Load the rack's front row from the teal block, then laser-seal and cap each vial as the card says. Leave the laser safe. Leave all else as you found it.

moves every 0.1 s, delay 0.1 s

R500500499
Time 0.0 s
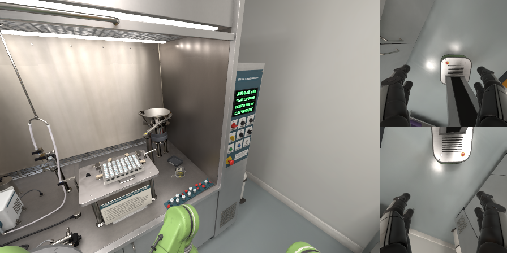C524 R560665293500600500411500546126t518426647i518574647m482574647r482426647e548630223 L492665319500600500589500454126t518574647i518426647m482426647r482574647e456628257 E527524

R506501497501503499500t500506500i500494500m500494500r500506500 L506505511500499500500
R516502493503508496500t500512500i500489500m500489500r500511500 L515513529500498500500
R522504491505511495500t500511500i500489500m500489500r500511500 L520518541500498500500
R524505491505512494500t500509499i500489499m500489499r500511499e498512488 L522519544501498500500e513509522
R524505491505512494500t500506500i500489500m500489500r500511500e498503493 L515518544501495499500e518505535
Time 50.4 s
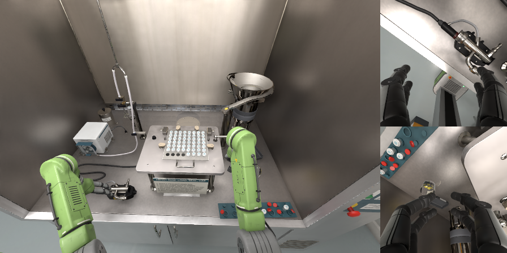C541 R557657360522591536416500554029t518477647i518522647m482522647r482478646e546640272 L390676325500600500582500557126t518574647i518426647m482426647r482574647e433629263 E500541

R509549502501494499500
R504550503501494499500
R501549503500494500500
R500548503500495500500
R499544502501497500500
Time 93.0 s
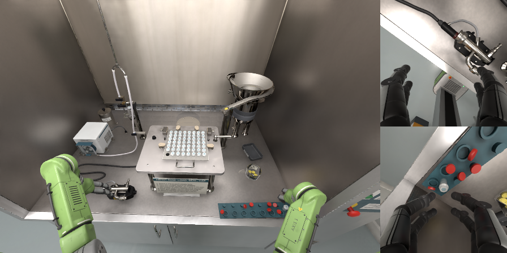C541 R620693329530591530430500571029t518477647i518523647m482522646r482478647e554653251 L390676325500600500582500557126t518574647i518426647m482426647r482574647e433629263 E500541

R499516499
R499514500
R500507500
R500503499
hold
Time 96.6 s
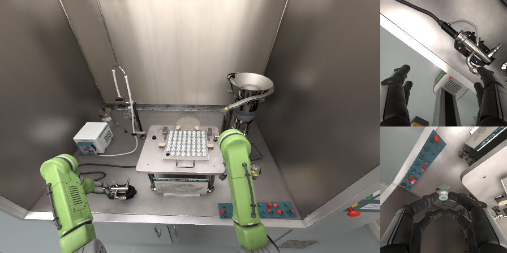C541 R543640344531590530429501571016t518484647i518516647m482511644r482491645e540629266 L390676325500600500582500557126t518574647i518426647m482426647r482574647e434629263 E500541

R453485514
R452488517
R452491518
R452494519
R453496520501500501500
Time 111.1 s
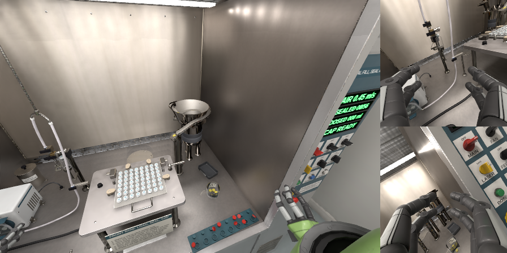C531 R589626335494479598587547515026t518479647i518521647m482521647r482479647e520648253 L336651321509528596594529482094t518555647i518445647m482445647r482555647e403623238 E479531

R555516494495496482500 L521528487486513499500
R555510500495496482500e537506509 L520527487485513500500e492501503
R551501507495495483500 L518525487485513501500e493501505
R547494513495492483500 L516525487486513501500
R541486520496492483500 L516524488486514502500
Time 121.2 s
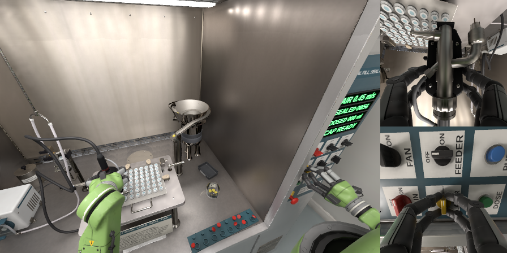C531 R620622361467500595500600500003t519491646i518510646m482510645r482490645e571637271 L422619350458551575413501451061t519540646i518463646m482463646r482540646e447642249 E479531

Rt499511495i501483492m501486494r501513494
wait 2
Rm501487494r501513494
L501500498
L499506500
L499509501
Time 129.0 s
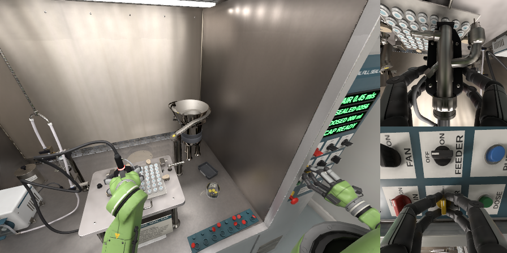C531 R620622361467500595500600500002t518491646i518509646m482510645r482490645e571637271 L434623356459551575413501451061t519540646i518463646m482463646r482540646e451642251 E479531

Ri502482491m502485493r502514493 Li502546482m502546482r502453483
Ri502482491m502485493r502514493 Li502546482m502546482r502453483
Ri502482491m502485493r502514493 Li502546482m502546482r502453483
Ri502482491m502485493r502514493 Li502546482m502546482r502453483
Ri502482491m502485493r502514493 Li502546482m502546482r502453483
Ri502482491m502485493r502514493 Li502546482m502546482r502453483
Rt499512494i502482491m502485493r502514493 Li502546482m502546482r502453483
Ri502482491m502485493r502514493 Li502546482m502546482r502453483
Ri502482491m502485493r502514494 Li502546482m502546482r502453483
Ri502482491m502485493r502514494 Li502546482m502546482r502453483
Ri502482491m502485493r502514494 Li502546482m502546482r502453483
Ri502482491m502485493r502514494 Li502546482m502546482r502453483
Ri502482491m502485493r502514494 Li502546482m502546482r502453483
Ri502482491m502485493r502514494 Li502546482m502546482r502453483
Ri502482491m502485493r502514494 Li502546482m502546482r502453483
Ri502482491m502485493r502514494 L506496500i502546482m502546482r502453483
Ri502482491m502485493r502514494 L516496503i502546482m502546482r502453483
Ri502482491m502485493r502514494 L520497503i502546482m502546482r502453483
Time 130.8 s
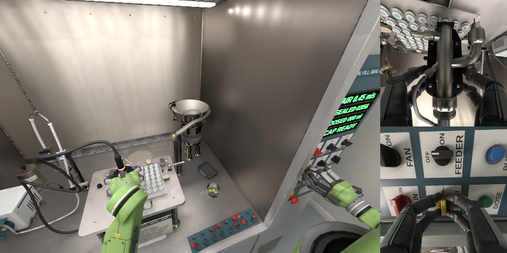C531 R620622361467500595500600500002t518491646i518509646m482510645r482490645e571637271 L435623356458551575413501451061t519540646i518463646m482463646r482540646e452642252 E479531

Ri502482491m502485493r502514494 L513497501i502546482m502546482r502453483
Ri502482491m502485493r502514494 L505497499i502546482m502546482r502453483
Ri502482491m502485493r502514494 L501496498i502546482m502546482r502453483
Ri502482491m502485493r502514494 Li502546482m502546482r502453483
Ri502482491m502485493r502514494 Li502546482m502546482r502453483
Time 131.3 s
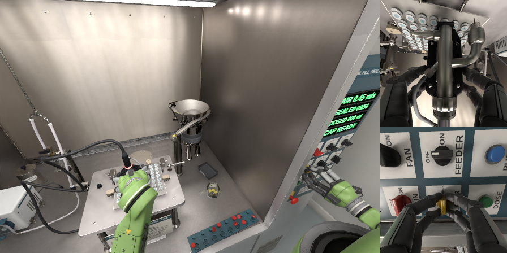C531 R620622361467500595500600500002t518491646i518509646m482510645r482490645e571637271 L440624357458551575413501451061t519540646i518463646m482463646r482540646e453642253 E479531

Ri502482491m502485493r502514494 Li502546482m502546482r503453483
Ri502482491m502485493r502514494 Li503546482m503546482r503453483
Ri502482491m502485493r502514494 Li503546482m503546482r503453483
Ri502482491m502485493r502514494 Li503546482m503546482r503453483
Ri502482491m502485493r502514494 Li503546482m503546482r503453483
Ri502482491m502485493r502514494 Li503546482m503546482r503453483
Ri502482491m502485493r502514494 Li503546482m503546482r503453483
Ri502482491m502485493r502514494 Li503546482m503546482r503453483
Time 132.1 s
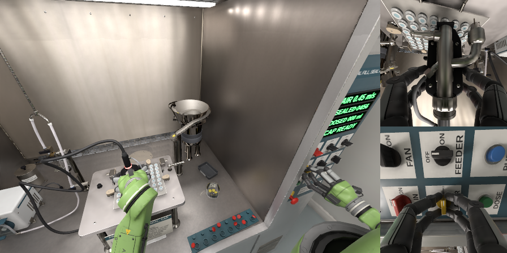C531 R620622361467500595500600500002t518491646i518509646m482510645r482490645e571637271 L440623357459551575413501451061t519540646i518463646m482463646r482540646e453642253 E479531

Ri502482491m502485493r502514494 Li503546482m503546482r503453483
Ri502482491m502485493r502514494 Li503546482m503546482r503453483
Ri502482491m502485493r502514494 Li503546482m503546482r503453483
Ri502482491m502485493r502514494 Li503546482m503546482r503453483
Ri502482491m502485493r502514494 Li503546482m503546482r503453483
Ri502482491m502485493r502514494 Li503546482m503546482r503453483
Ri502482491m502485493r502514494 Li503546482m503546482r503453483
Ri501482491m502485493r502514494 Li503546482m503546482r503453483
Ri501482491m502485493r502514494 Li503546482m503546482r503453483
Ri501482491m502485493r502514494 Lt499468491i503546482m503546482r503453483
Ri501482491m502485493r502514494 Li503546482m503546482r503453483
Ri501482491m502485493r502514494 Li503546482m503546482r503453483
Ri501482491m502485493r502514494 Li503546482m503546482r503453483
Ri501482491m501485493r502514494 L506497499i503546482m503546482r503453483
Ri501482491m501485493r502514494 L517496503i503546482m503546482r503453483
Ri501482491m501485493r502514494 L520496504i503546482m503546482r503453483
Ri501482491m501485493r502514494 L513497502i503546482m503546482r503453483
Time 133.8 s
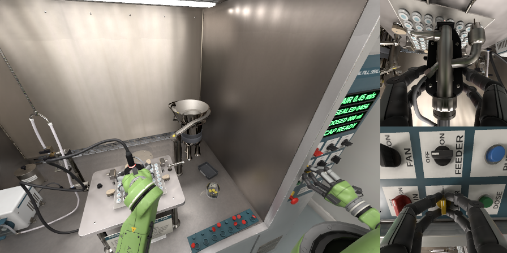C531 R620622361467500595500600500002t518491646i518509646m482510645r482490645e571637271 L445623359458551575413501451061t518540646i518463646m482463646r482540646e455641254 E479531

Ri501482491m501485493r502514493 Li503546482m503546482r503453483
Ri501482491m501485493r502514493 Li503546482m503546482r503453483
Ri501482491m501485493r501514493 Li503546482m503546482r503453483
Ri501482491m501485493r501514494 Li503546482m503546482r503453483
Ri501482491m501485493r501514494 Li503546482m503546482r503453483
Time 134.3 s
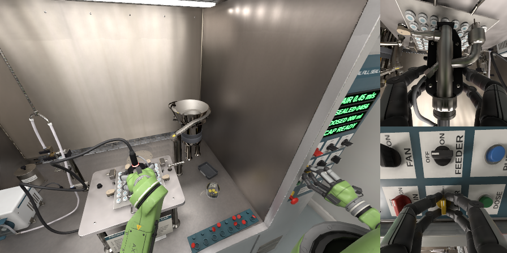C531 R620622361467500595500600500002t518491646i518509646m482510645r482490645e571637271 L446623359459551575413501451061t518540646i518463646m482463646r482540646e456640255 E479531

Ri501482491m501485493r501514494 Li503546482m503546482r503453483
Ri501482491m501485493r501514494 Li503546482m503546482r503453483
Ri501482491m501485493r501514493 Li503546482m503546482r503453483
Ri501482491m501485493r501514493 Li503546482m503546482r503453483
Ri501482491m501485493r501514493 L501497497i503546482m503546482r503453483
Ri501482491m501485493r501514494 Li503546482m503546482r503453483
Ri501482491m501485493r501514494 Li503546482m503546482r503453483
Ri501482491m501485493r501514494 Li503546482m503546482r503453483
Ri501482491m501485493r501514493 Li503546482m503546482r503453483
Ri501482491m501485493r501514493 Li503546482m503546481r503453483
Ri501482491m501485493r501514493 Li503546482m503546481r503453483
Ri501482491m501485493r501514494 Li503546482m503546482r503453483
Ri501481491m501485493r501514494 Li503546482m503546482r503453483
Ri501481491m501485493r501514494 Li503546482m503546482r503453483
Ri501482491m501485493r501514493 Li503546482m503546481r503453483
Ri501482491m501485493r501514493 Li503546482m503546481r503453483
Ri501481491m501485493r501514493 Li503546482m503546482r503453483
Ri501481491m501485493r501514494 Li503546482m503546482r503453483
Ri501481491m501485493r501514494 Li503546482m503546482r503453483
Ri501481491m501485493r501514493 Li503546482m503546481r503453483
Ri501481491m501485493r501514493 L506497500i503546482m503546481r503453483
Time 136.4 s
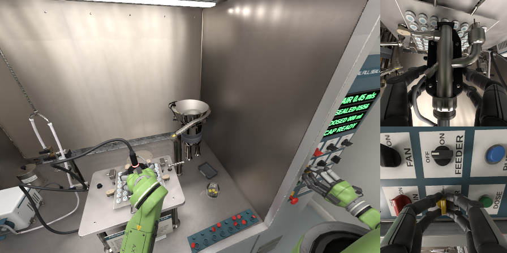C531 R620622361467500595500600500002t518491646i518509646m482510645r482490645e571637271 L446623359459551576413501451061t518540646i518463646m482463646r482540646e456641255 E479531

Ri501481491m501485493r501514493 L516497504i503546482m503546482r503453483
Ri501481491m501485493r501514494 L519496505i503546482m503546482r503453483
Ri501481491m501485493r501514494 L513496502i503546482m503546482r503453483
Ri501481490m501485493r501514493 L505497499i503546482m503546481r503453483
Ri501482491m501485493r501514493 Li503546482m503546481r503453483
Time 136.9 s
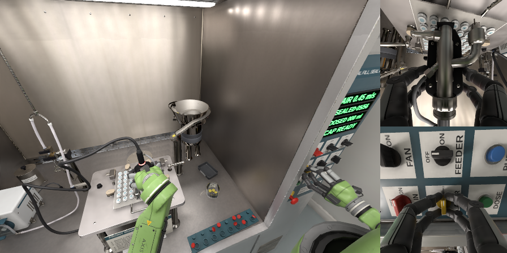C531 R620622361467500595500600500002t518491646i518509646m482510645r482490645e571637271 L452623362458551575413501451061t518540646i518463646m482463646r482540646e458639257 E479531

Ri501481491m501485493r501514493 Li503546482m503546482r503453483
Ri501481491m501485493r501514493 Li503546482m503546482r503453483
Ri501481491m501485493r501514493 Li503546482m503546482r503453483
Ri501482491m501485493r501514493 Li503546482m503546481r503453483
Ri501481491m501485493r501514493 Li503546482m503546481r503453483
Ri501481491m501485493r501514493 Li503546482m503546482r503453483
Ri501481491m501485493r501514493 L501496497i503546482m503546482r503453483
Ri501481491m501485493r501514493 Li503546482m503546482r503453483
Ri501481491m501485493r501514493 Li503546482m503546481r503453483
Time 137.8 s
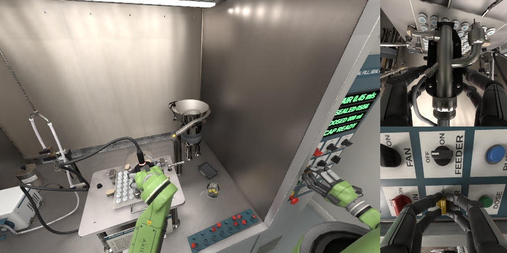C531 R620622361467500595500600500002t518491646i518509646m482510645r482490645e571637271 L452623362459551576413501451061t518540646i518463646m482463646r482540646e459639257 E479531

Ri501481490m501485493r501514493 Li503546482m503546481r503453483
Ri501481490m501485493r501514493 Li503546483m503546482r503453483
Ri501481490m501485493r501514493 Li503546483m503546482r503453483
Ri501481491m501485493r501514494 Li503546482m503546481r503453482
Ri501481491m501485493r501514494 Li503546482m503546481r503453483
Ri501481491m501485493r501514493 Li503546482m503546481r503453483
Ri501481491m501485493r501514493 Li503546482m503546482r503453483
Ri501481490m501485493r501514493 Li503546483m503546482r503453483
Ri501481490m501485493r501514493 Li503546483m503546482r503453483
Ri501481490m501485493r501514493 Li503546482m503546481r503453482
Ri501481490m501485493r501514493 Li503546482m503546481r503453482
Ri501481490m501485493r501514493 Li503546482m503546481r503453483
Ri501481490m501485493r501514493 Li503546482m503546481r503453483
Ri501481490m501485493r501514493 Li503546483m503546482r503453483
Ri501481490m501485493r501514493 L505497499i503546483m503546482r503453483
Ri501481490m501485493r501514493 L516497502i503546482m503546481r503453482
Ri501481491m501485493r501514494 L520496504i503546482m503546481r503453482
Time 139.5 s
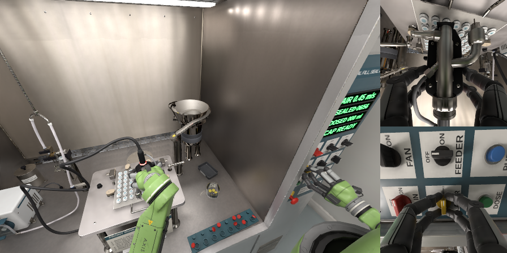C531 R620622361467500595500600500002t518491646i518509646m482510645r482490645e571637271 L455623362458551575413501451061t518540646i518463646m482463646r482540646e460639258 E479531

Ri501481491m501485493r501514494 L513496502i503546482m503546481r503453482
Ri501481490m501485493r501514493 L504496499i503546483m503546482r503453483
Ri501481490m501485493r501514493 Li503546483m503546482r503453483
Ri501481490m501485493r501514493 L501497497i503546482m503546481r503453482
Ri501481490m501485493r501514493 Li503546482m503546481r503453482
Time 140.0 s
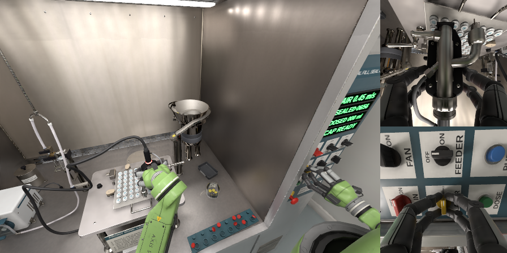C531 R620622361467500595500600500002t518491646i518509646m482510645r482490645e571637271 L458623364458551575413501451061t518540646i518463646m482463646r482540646e461638259 E479531

Ri501481490m501485493r501514493 Li503546482m503546481r503453482
Ri501481490m501485493r501514493 Li503546483m503546482r503453483
Ri501481490m501485493r501514493 Li503546483m503546482r503453483
Ri501481490m501485493r501514493 Li503546482m503546481r503453482
Ri501481490m501485493r501514493 Li503546482m503546481r503453482
Ri501481490m501485493r501514493 Li503546482m503546481r503453482
Ri501481490m501485493r501514493 Li503546483m503546482r503453483
Ri501481490m501485493r501514493 Li503546483m503546482r503453483
